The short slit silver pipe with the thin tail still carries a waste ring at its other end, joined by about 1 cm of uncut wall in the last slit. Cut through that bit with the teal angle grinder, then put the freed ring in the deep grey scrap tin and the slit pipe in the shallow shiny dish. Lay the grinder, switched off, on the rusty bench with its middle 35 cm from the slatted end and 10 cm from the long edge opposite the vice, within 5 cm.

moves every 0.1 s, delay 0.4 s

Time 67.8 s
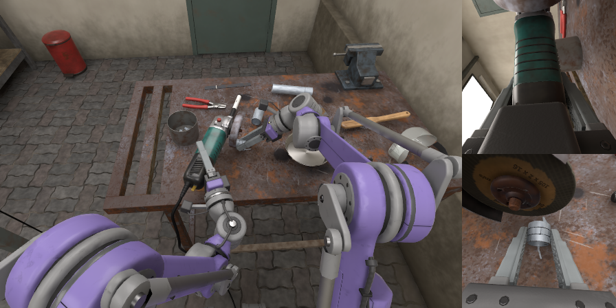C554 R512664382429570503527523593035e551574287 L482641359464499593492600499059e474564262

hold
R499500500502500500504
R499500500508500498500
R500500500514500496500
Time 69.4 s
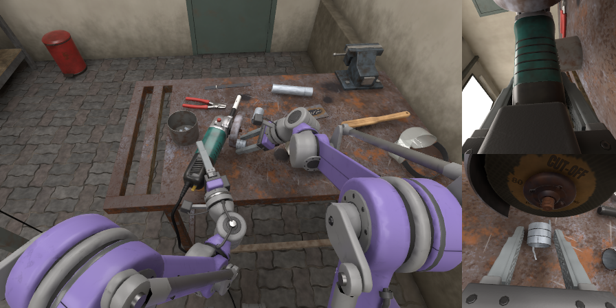C553 R506662382436571529527486595046e543564277 L476638359465499594492600499059e468561262

hold
hold
hold
R500499499
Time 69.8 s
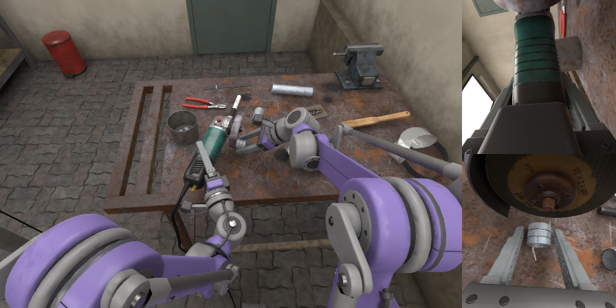C553 R506662382436571529527486595046e543564277 L476638359465499594492600499059e468561261

hold
hold
hold
hold
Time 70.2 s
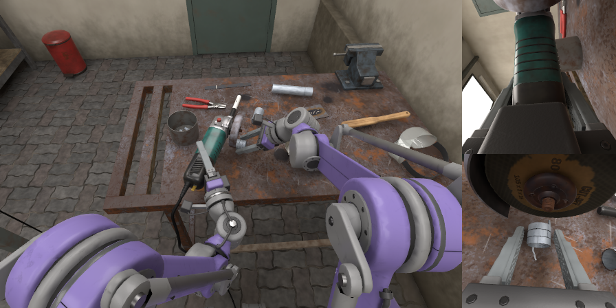C553 R506662382436571529527486595046e543564277 L476638359465499594492600499059e468561261

hold
R499502501
R499504503500501500460
R499503502500501500460
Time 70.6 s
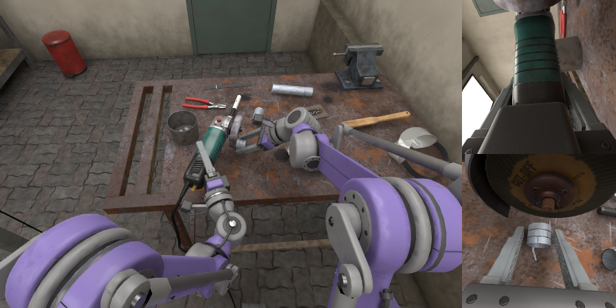C553 R506662382436571529527486595046e543564277 L476638359465499594492600499059e468561261

R499500500500500500460
R500499499500500500464
hold
L501499499503500498500
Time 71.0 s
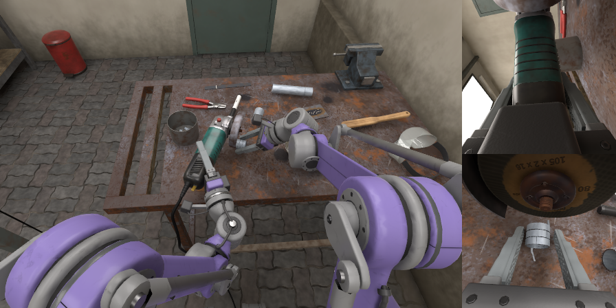C553 R505663383436571529528486595036e543565278 L476638359465499594492600499059e468561261

L502501499504499497500
R500499499496500501500 L503502499504498498500
R500499499491500503500 L503503499504499498500
R500500499490500503500 L503503499504499497500
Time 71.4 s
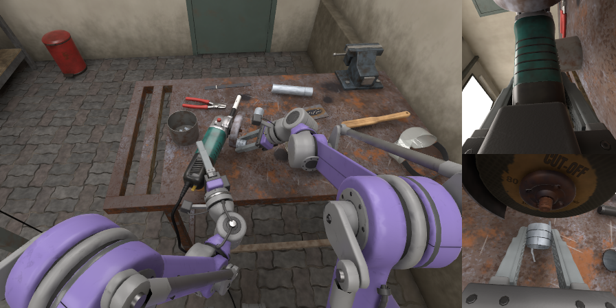C553 R505663383436571529528486595035e543565278 L476638359465498594493600499059e468561262

R500501499491499503500 L503502499504499497500
R500502499 L503502499504499497500
R500503499 L502502499504499498500
L501500499503499498500
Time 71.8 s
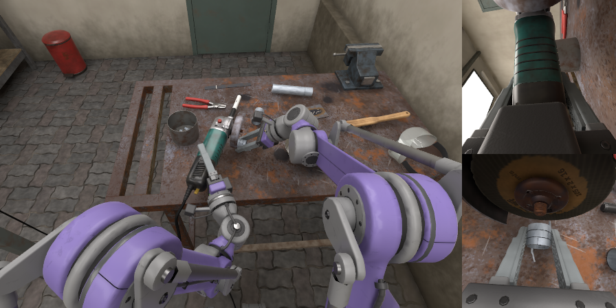C554 R511666383434572523528495596035e549569280 L483644359463495593495600503059e477567266

L500498500
hold
L500497500503500499500
hold
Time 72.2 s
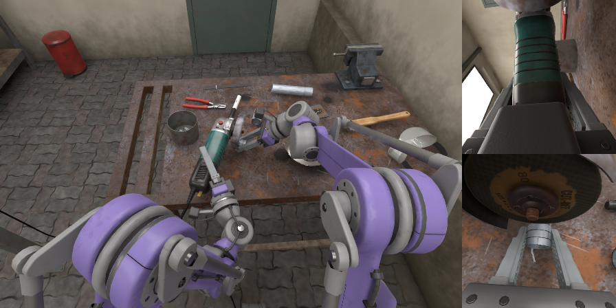C553 R505663383433572518528502596035e544568283 L478643358461493592497600506059e475567270

hold
hold
hold
L500496500
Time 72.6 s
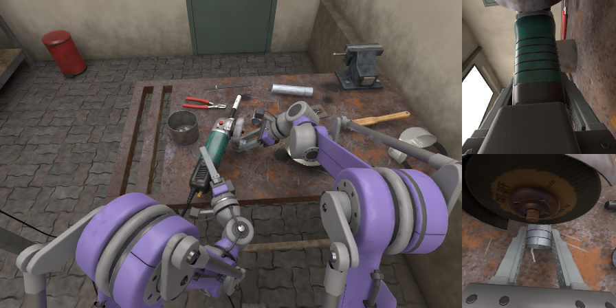C553 R505663383433572518528502596035e544568283 L478643358461493592497600506059e475567271

hold
hold
hold
hold
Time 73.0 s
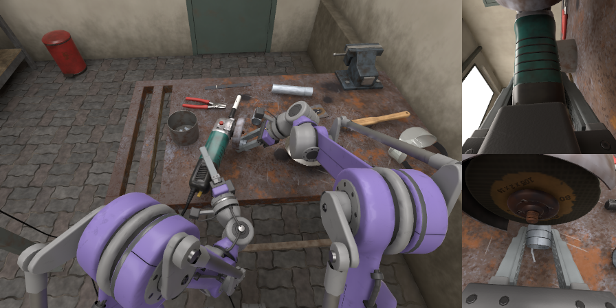C553 R505663383433572518528502596035e544568282 L478643358461493592497600506059e476567271

hold
hold
hold
hold
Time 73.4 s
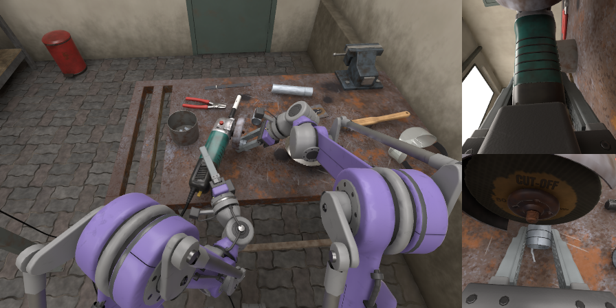C553 R505663383433572518528502596035e544568282 L478643358461493592497600506059e475567270

hold
hold
hold
hold
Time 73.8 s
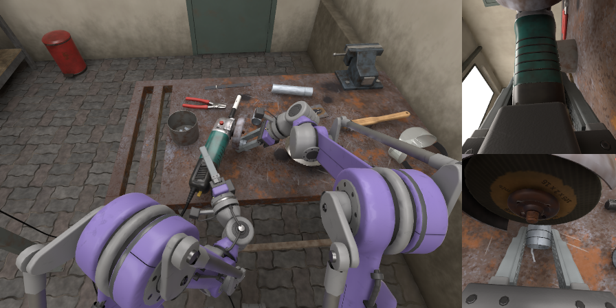C553 R505663383433572518528502596035e544568282 L478643358461493592497600506059e475567270

hold
hold
hold
hold
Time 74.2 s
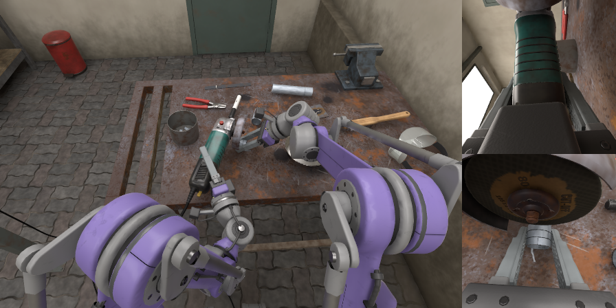C553 R505663383433572518528502596035e544568282 L478643358461493592497600506059e475567270

hold
hold
hold
hold
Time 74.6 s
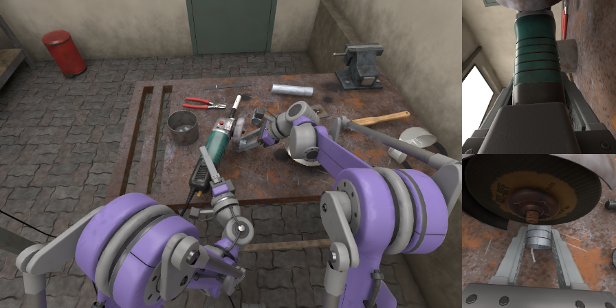C553 R505663383433572518528502596035e544568282 L478643358461493592497600506059e475567271

hold
hold
hold
hold
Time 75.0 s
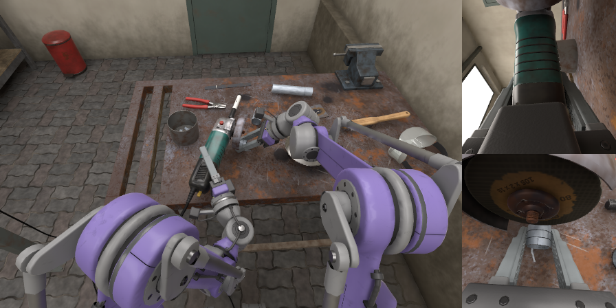C553 R505663383433572518528502596035e544568282 L478643358461493592497600506059e475567271

hold
hold
hold
hold
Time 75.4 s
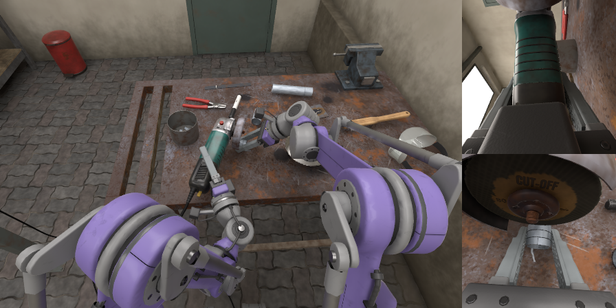C553 R505663383433572518528502596035e544568282 L478643358461493592497600506059e475567271

hold
hold
hold
hold
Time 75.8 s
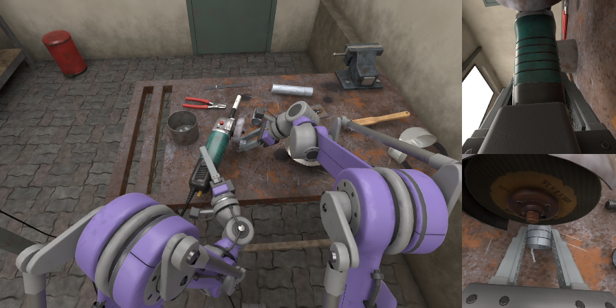C553 R505663383433572518528502596035e544568282 L478643358461493592497600506059e475567270

hold
hold
hold
hold
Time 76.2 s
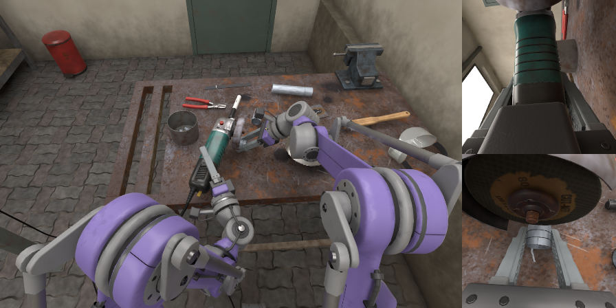C553 R505663383433572518528502596035e544568282 L478643358461493592497600506059e475567271

hold
hold
hold
L501498500502499498500
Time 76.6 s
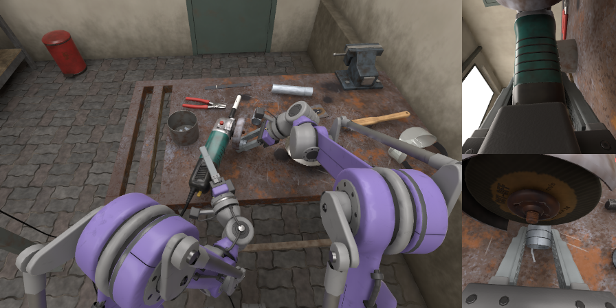C553 R505663383433572518528502596035e544568282 L478643358461493592497600506059e475567270

L503500501502498497500
L504501502501498497500
L504500503501498497500
L502500501
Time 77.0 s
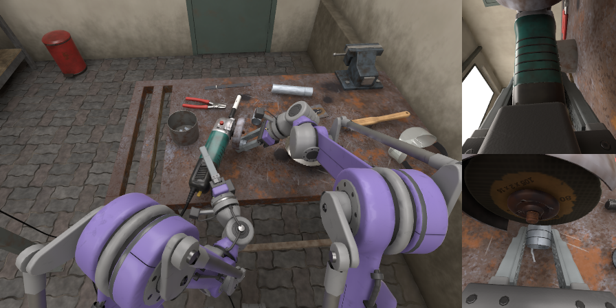C553 R505663383433572518528502596035e544568282 L478643358460493591497600506059e476567271

L500500500
L500500500
hold
L500499500
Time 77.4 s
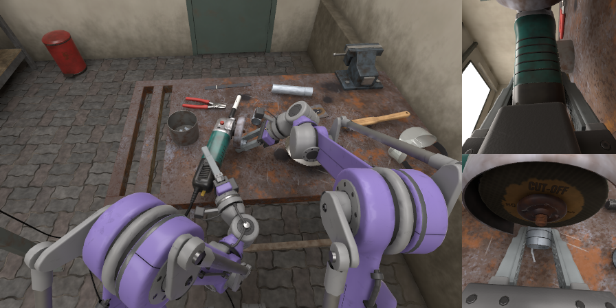C553 R505663383433572518528502596035e544568282 L480644359457495590499600505059e477567271

hold
hold
hold
hold
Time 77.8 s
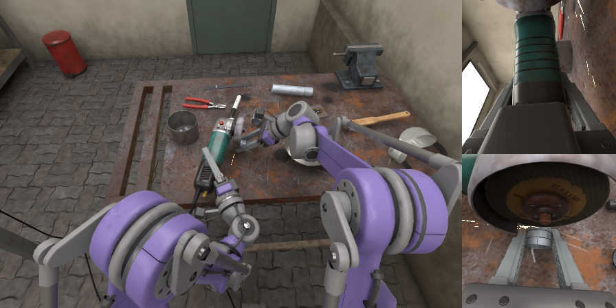C553 R505663382433572518527502596036e544568283 L480645359457495590499600505059e477568272

hold
hold
hold
hold
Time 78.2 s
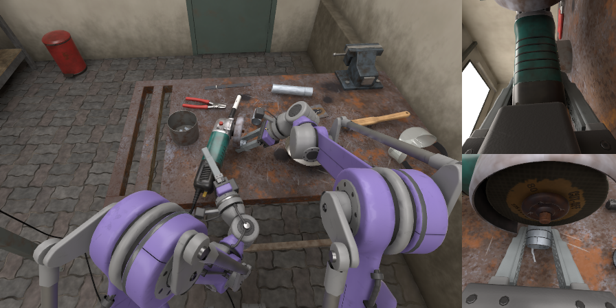C553 R505663382432572518528502596036e544568283 L480645359457495590499600505059e477568272

L499498500502501499500
L499498500502503499500
hold
hold
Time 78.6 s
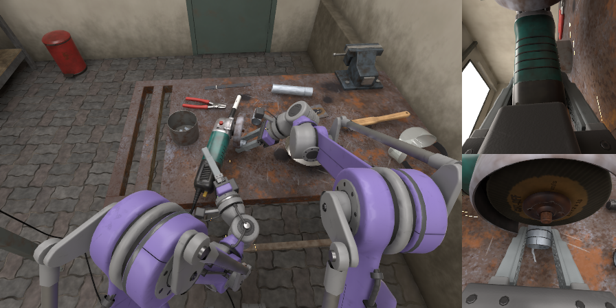C553 R505663382432571518527502596036e544568283 L480645359457495590499600505059e477568272

hold
hold
hold
hold
